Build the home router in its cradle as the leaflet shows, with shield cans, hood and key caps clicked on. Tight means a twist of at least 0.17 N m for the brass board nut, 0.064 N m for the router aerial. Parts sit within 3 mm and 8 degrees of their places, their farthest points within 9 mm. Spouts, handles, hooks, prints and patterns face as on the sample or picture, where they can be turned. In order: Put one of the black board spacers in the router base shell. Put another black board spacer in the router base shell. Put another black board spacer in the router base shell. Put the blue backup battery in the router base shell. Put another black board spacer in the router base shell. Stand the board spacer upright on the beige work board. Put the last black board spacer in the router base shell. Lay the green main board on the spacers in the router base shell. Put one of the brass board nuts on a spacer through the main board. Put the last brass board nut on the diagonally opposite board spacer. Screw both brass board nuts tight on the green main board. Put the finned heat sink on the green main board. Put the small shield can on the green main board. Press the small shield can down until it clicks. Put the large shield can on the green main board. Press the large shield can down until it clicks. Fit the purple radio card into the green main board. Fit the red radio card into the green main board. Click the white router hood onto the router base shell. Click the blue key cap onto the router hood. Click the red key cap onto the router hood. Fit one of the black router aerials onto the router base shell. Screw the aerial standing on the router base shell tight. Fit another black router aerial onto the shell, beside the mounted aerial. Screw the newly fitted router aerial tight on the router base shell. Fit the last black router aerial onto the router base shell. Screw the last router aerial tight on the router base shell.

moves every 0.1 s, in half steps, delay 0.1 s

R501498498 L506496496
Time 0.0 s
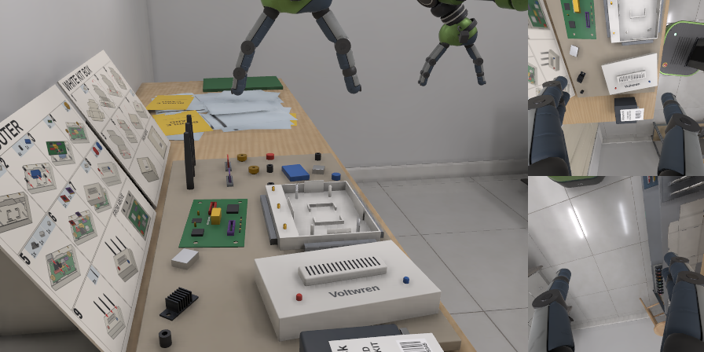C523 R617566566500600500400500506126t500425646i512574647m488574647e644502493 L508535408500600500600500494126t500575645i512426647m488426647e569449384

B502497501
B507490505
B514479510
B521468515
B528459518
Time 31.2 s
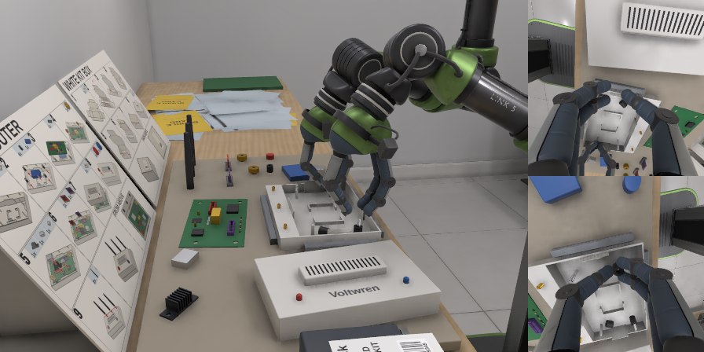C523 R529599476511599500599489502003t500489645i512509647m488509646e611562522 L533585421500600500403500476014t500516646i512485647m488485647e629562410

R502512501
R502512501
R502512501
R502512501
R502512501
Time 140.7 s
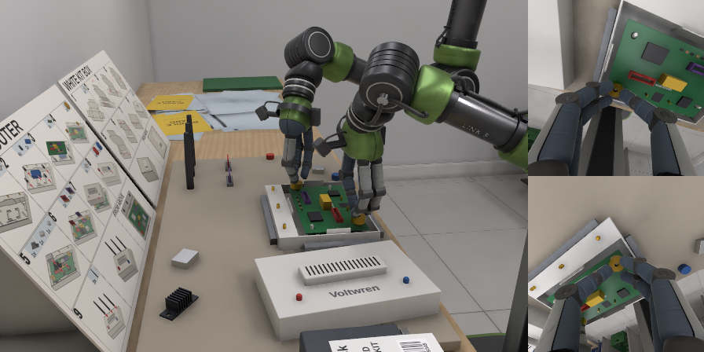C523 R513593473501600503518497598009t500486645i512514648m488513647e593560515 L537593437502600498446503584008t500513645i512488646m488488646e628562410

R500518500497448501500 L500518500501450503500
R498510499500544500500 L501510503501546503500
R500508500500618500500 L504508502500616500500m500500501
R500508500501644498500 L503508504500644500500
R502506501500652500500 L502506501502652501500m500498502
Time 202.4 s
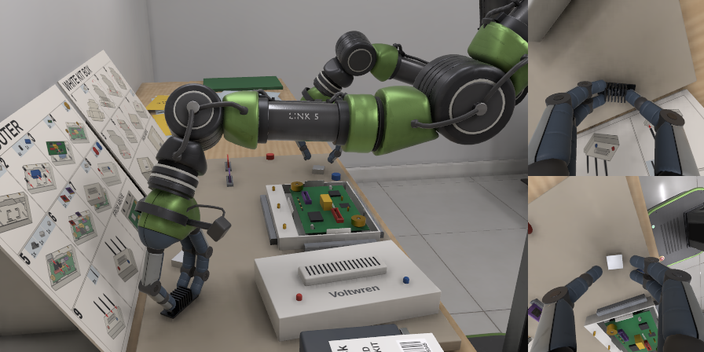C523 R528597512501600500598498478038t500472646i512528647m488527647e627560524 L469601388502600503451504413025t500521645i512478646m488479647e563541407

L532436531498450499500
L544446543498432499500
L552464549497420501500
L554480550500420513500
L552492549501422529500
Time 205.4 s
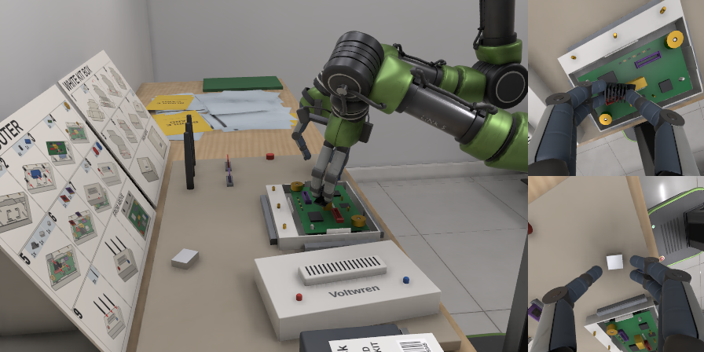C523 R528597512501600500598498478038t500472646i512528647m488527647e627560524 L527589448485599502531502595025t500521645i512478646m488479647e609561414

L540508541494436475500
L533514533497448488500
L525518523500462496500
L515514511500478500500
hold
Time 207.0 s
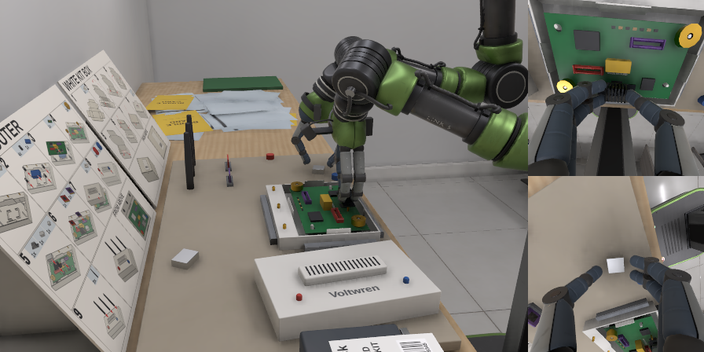C523 R528600512502600500598498479038t500472646i512528647m488527647e628560524 L535594456501600498492502600025t500521645i512478646m488479647e615562413

R501512498 L502506501
R500512500 L500504500
R502512501 L500506500
R502510501 L501504498t500488497m500512497
R503508499 L503504499
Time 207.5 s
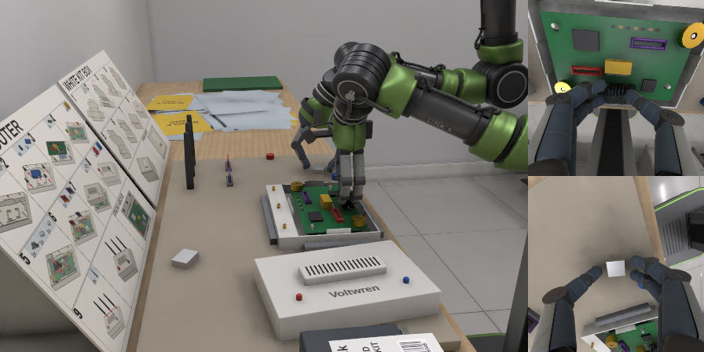C523 R528603512502600500598498479038t500472646i512528647m488527647e628560524 L534596456501600498492502600025t500521645i512478646m488479647e615562413

L503504499
hold
hold
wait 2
Rt500506500i500494500m500495500 Lt500493498i500507498m500507498
Lt500499500i500501500m500501500
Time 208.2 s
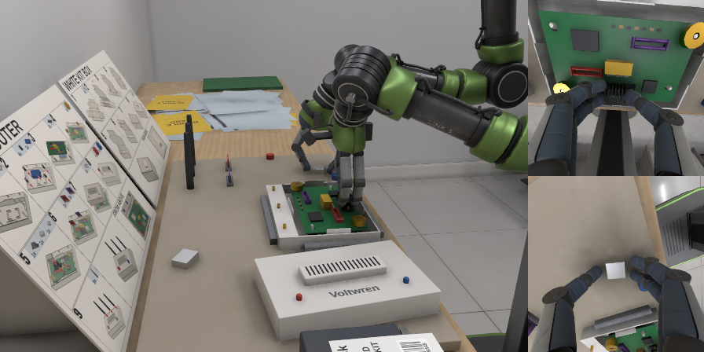C523 R528604512501600500598499479038t500472646i512527647m488527647e628560524 L534596456501600499492502600025t500521645i512478646m488479647e615562413

Ri500494500m500495500 Lt500501500i500499500m500499500
Rt500506500i500494500m500495500 Lt500503500i500498500m500498500
Rt500506500i500494500m500495500 Lt500505500i500497500m500497500
Rt500507500i500494500m500495500 Lt500509500i500494499m500494499
Rt500502499i500497500m500495500 Lt500510501i500495500
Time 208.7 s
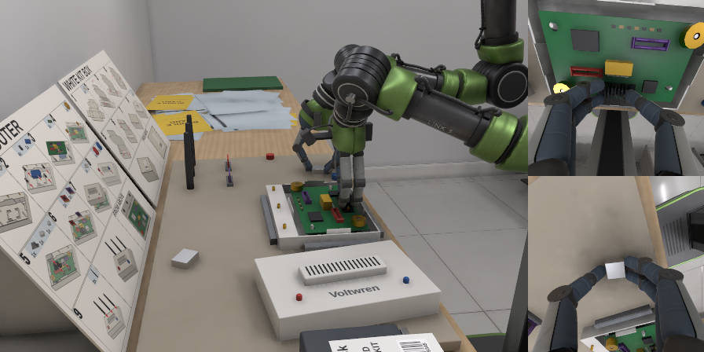C523 R528604512501600500598499479024t500478646i512519647m488519647e628560524 L534596456501600498492502600029t500521645i512475647m488476647e615562413

Rt500506498i500497499m500498499 Lt500511501i500498500m500497499
Rt500510496i500494497m500495498 Lt500504500m500499500
Rt500514495i500491496m500492497 Lt500499500
R503494499500498500500 L501492498
R503478493t500512496 L497478496500498500500
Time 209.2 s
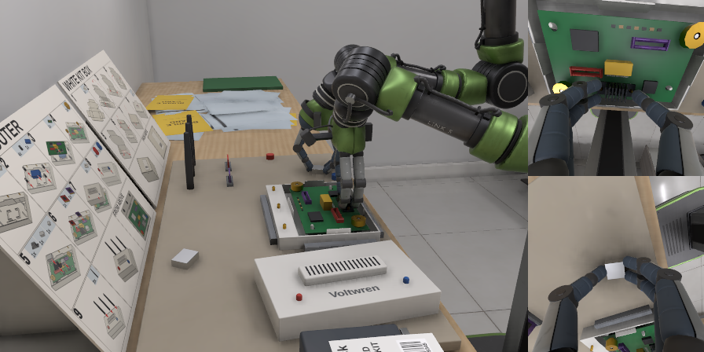C523 R528604512501600500598498479021t500480645i512518647m488518647e628560524 L534596456501600498492502600041t500530645i512472646m488472647e615562413

R502462477500494500500 L481466489500490500500
R504454446500490500500 L453464473500476500500
R507458417500482500500 L423472457500464500500
R510470392500478500500 L403484443500454500500
R512480377500474500500 L392492438499450502500
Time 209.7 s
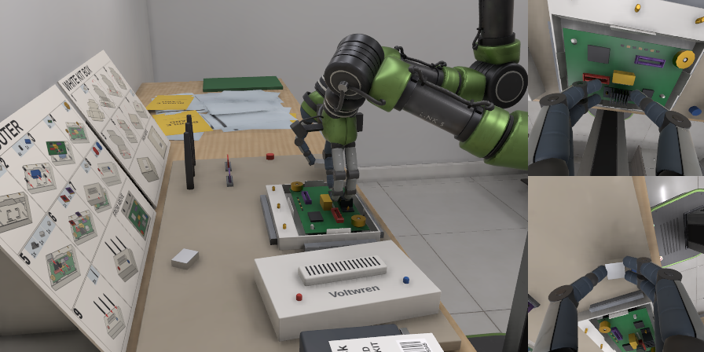C523 R529596502501600500599499486021t500480645i512518647m488518647e624560526 L526591451501600499477502597040t500529645i512472646m488472647e607561414

R513488371500474500500 L389498436499448502500
R511492375500474500500 L389498436499446502500
R510496385498476499500 L389498436499446502500
R508500404498480499500 L389498436499446502500
R508504428498484499500 L389498436499448502500
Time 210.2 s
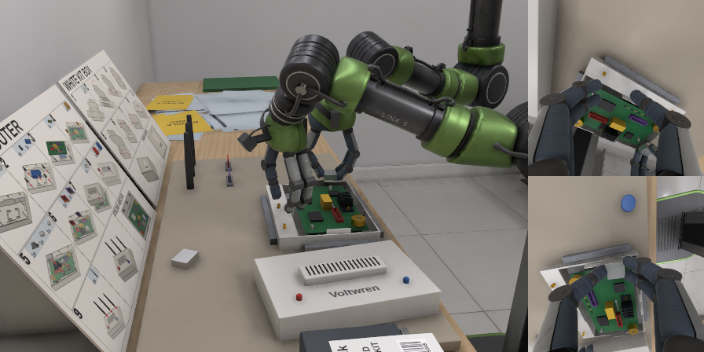C523 R531594476501600501600499505021t500480645i512518647m488518647e615562525 L501590437502600499441502581040t500529645i512472646m488472647e592557414

R506508454498490499500 L389498436498448504500
R504506478 L389500436498448504500
L392504439498448504500
L397514442499450502500
L412524451499458502500
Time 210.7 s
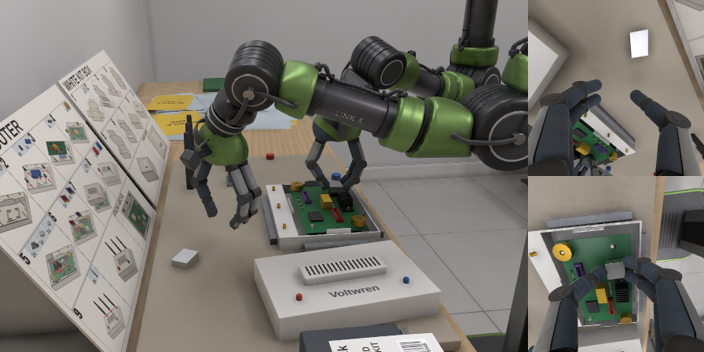C523 R532596468502600501599498511021t500480645i512518647m488518647e612562523 L479591424502600500417502556040t500529645i512472646m488472647e578551412

L439536464499470502500
L466536479499482502500
L486524491
hold
hold
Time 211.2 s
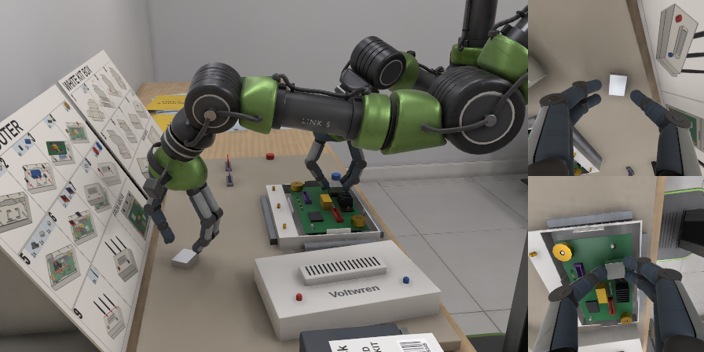C523 R531596468502600500599498511021t500480645i512518647m488518647e612562523 L466597416502600500407502536040t500529645i512472646m488472647e568545411

Rt500511497m500491497
hold
R501500498 L504502502
R501502498502504501500 L503506504
R501506498504506502500 L503510504499502502500
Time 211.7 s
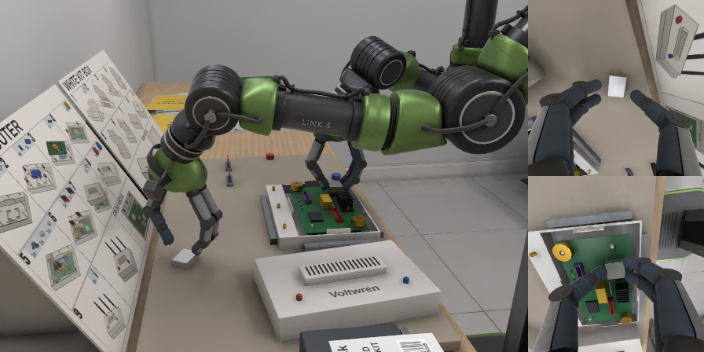C523 R531596468502600500599498511021t500480646i512518647m488518647e612562523 L466597417501600500407501536040t500529645i512472646m488472647e569545411

L501512503
R500504500 L501512503
R500502500 L502512501
R503504499 L502510501
L502510501
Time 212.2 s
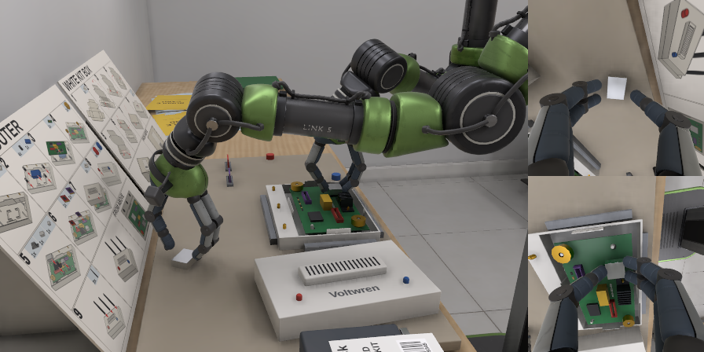C523 R531597468501600502600499508021t500480646i512518647m488518647e612562523 L466600417501600499407501537040t500529645i512472646m488472647e569545411

R503504499 L502510501
R502502501 L502510501
R502502501 L503510499
R502502501 L501510498
R502504501 L501508498
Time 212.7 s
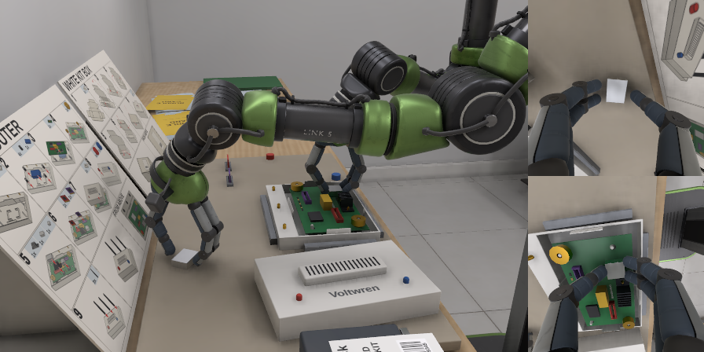C523 R531598468501600502600499508021t500480646i512518647m488518647e612562523 L466603417501600499407501537040t500529645i512472646m488472647e569545411

L502506501
R502504501
hold
hold
R502500501 L502498501
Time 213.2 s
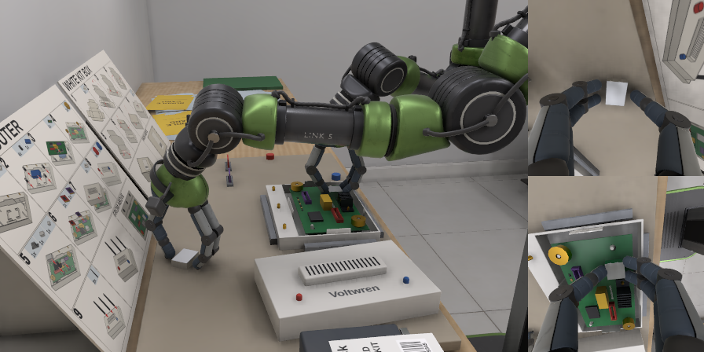C523 R531598468501600502600499508021t500480646i512518646m488518646e612562523 L466604417500600499407501537040t500529645i512472646m488472647e569545411

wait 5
Rt500508497i500493498m500493497
Rt500503499i500498499m500498499
Rt500499500i500501500m500501500
Rt500498500i500502500m500502500
Rt500497500i500503500m500503500
Rt500497500i500503500m500503500 Lt500501500
Rt500497500i500503500m500503500
Rt500497500
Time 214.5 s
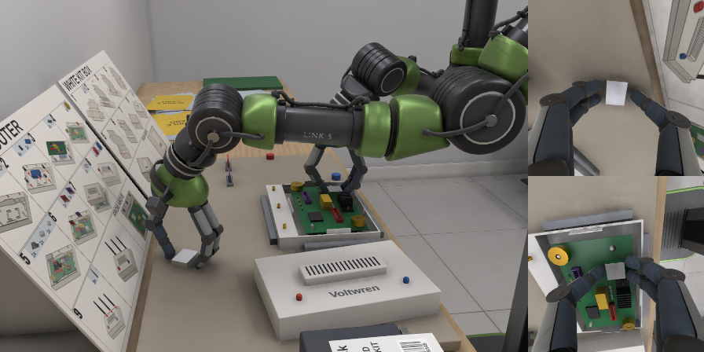C523 R531598468501600502600499508030t500475646i512522647m488523646e612562523 L466604417501600499407501537041t500530645i512472646m488472647e569545411

R500498500 Lt500499500
R500492500
R500484500
R503474499498500504500t500501500
R500470500498500508500
R489478499498500513500
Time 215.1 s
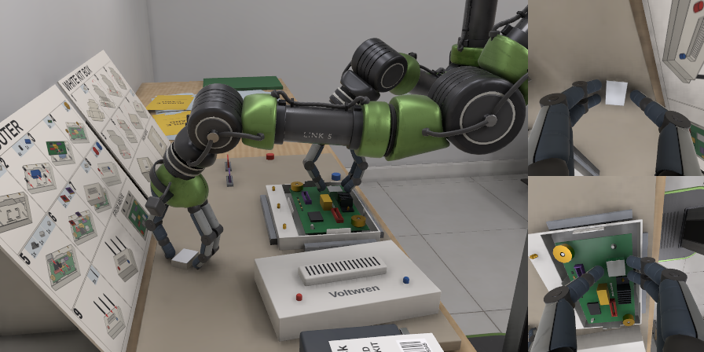C523 R531595468499600501600501508031t500475646i512523647m488523646e612562523 L466604417501600499407501537040t500529645i512472646m488472647e569545411

R476490500498500514500
R470498499497500516500 Lt500501500
R474502499498500514500
R485508499497500510500
R496514500
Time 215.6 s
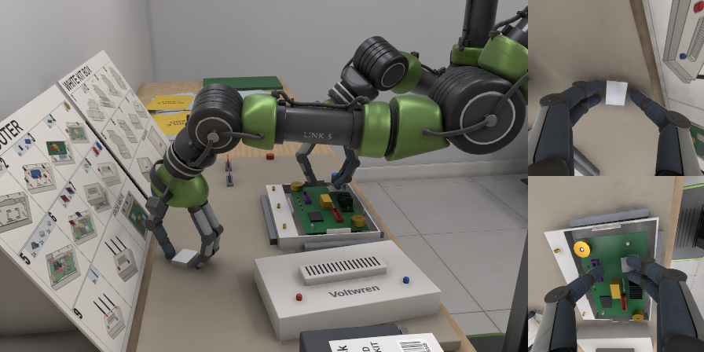C523 R526594468490599499599510508031t500475645i512523647m488523646e613562524 L466604417501600499407501537040t500529645i512472646m488472647e569545411

R502518501
R502520501i500501500
R502524501m500501501 L500500500
R500526500i500503502
R500528500m500503503
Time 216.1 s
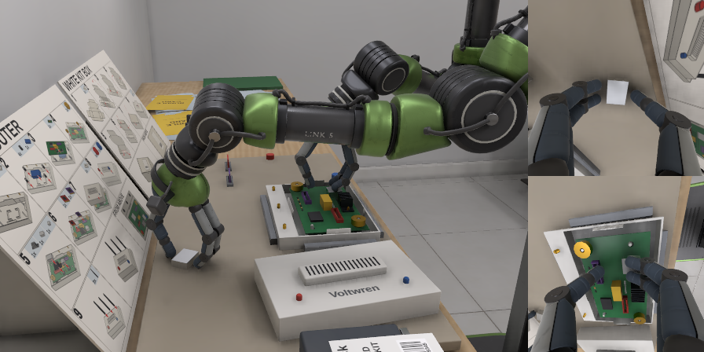C523 R526595468489599499599511508029t500475645i512521645m488521645e613562524 L466604417501600499407501537040t500529645i512472646m488472647e568545411

R499528502i500504503
R499528502i500505503m500504503
R497526501501502503500i500506504m500505504
R497518501
R499508502i500507504
R500496500i500507504m500505504
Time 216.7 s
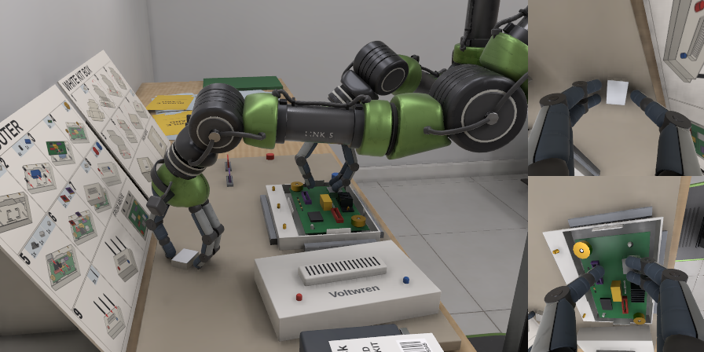C523 R526595468489599499599511508030t500475645i512522645m488522645e613562524 L466604417501600499407501537040t500529645i512472646m488472647e568545411

R502486501m500505504
R502486501
Rm500503501
R504494500i500498498m500498498
Ri500496498m500497497
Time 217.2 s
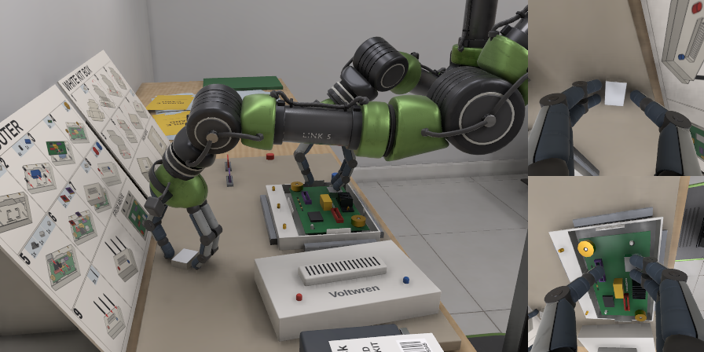C523 R525593468488599499599512508035t500475645i512528649m488527649e613562524 L466604417501600499407501537040t500529645i512472646m488472647e569545411

Rm500497498
Rt500504500i500493499m500492499 Lt500496500i500504500m500504500
Rt500505500m500494500 Lt500495500i500505500m500505500
Rt500505500i500494500m500494500 Lm500505500
Rt500501500i500499500m500499500 Lt500495500i500505500m500505500
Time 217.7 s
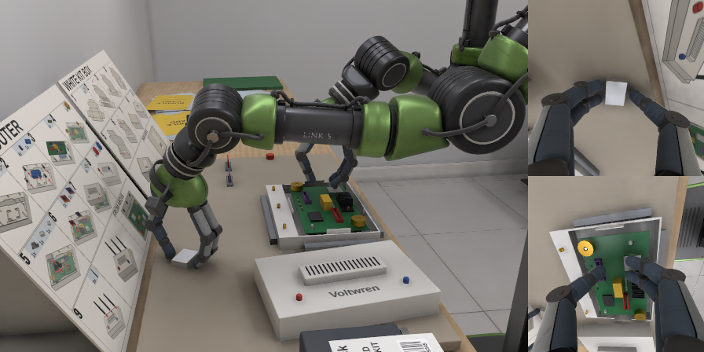C523 R526593468488599499599512508023t500479645i512520647m488519647e613562524 L466604417501600499407501537033t500526645i512476646m488475647e569545411

Rt500504499i500496499m500496499 Lt500495500i500505500m500505500
Rt500502500i500498500m500499500 Lt500495500m500505500
Rt500504499i500497499m500496499 Lt500498500i500505500m500505500
Rt500507498i500494498m500494498 Lt500498499i500501499m500502499
Rt500500501i500500501m500501500 Lt500493497i500504498m500504498
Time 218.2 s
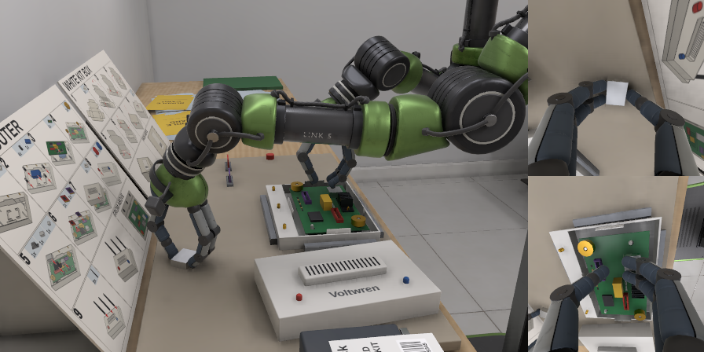C523 R526593468488599499599512508015t500483645i512516646m488515646e613562524 L466604417501600499407501537025t500522646i512480647m488480647e569545411

Rt500498501i500502501 Lt500489496i500507497m500507497
R499496502i500503501 L503496499
R488486506 L503478499500502500500i500508498m500508498
R472474513499502497500 L505458503500510500500
R440468529501506494500 L511440505500530500500
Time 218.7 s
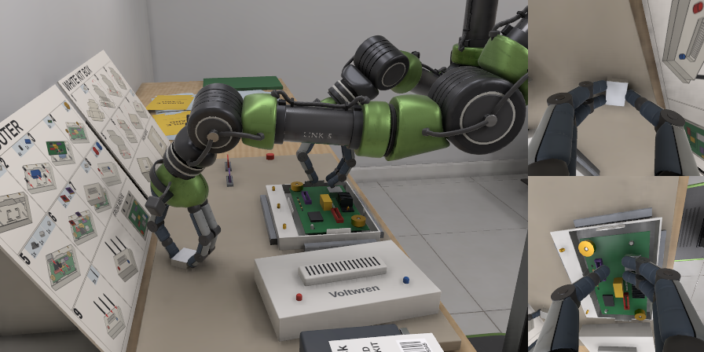C523 R525592468488599499599512508017t500483645i512517647m488516646e612562523 L466602417501600499407501538023t500521645i512480646m488480646e569545411

R409468543500512491500 L518434509500552500500
R385472556501514489500 L523446511500572500500
R374474559501516489500 L527464513500582500500
R373478561501514489500 L529482514501588498500
R379482558500514491500 L531490515503590499500
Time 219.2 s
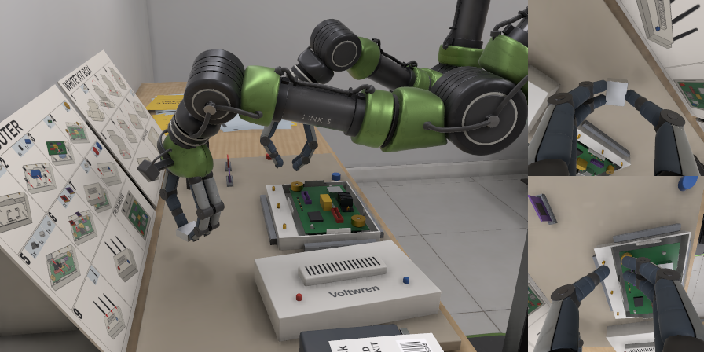C523 R503586478496600500600504499017t500482645i512517647m488517646e593560513 L470591419500600498432501574023t500521645i512480646m488480646e568545409

R402492548501512494500 L531494515503590499500
R428498534500508496500 L531496515503590499500
R461502521501504498500 L531498515500590500500
L533498514501588503500
L532498513499584517500
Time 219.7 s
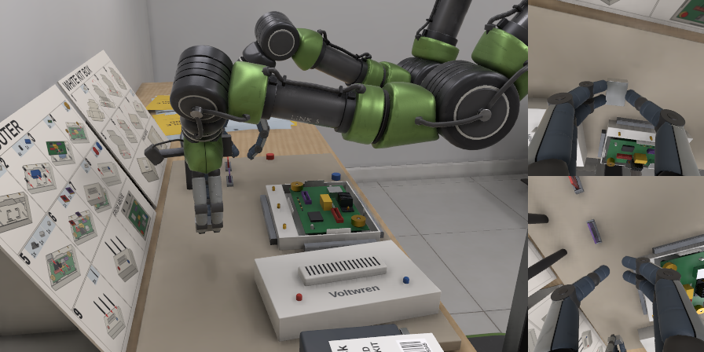C523 R485585486501600500600499492017t500482645i512517647m488517646e580557511 L476591422500600499493501600023t500521645i512480646m488480646e564542409

L532498513496580531500
L532500513495576544500
R503498499 L532500513492574549500
L532500511487572549500
L531502510482572551500
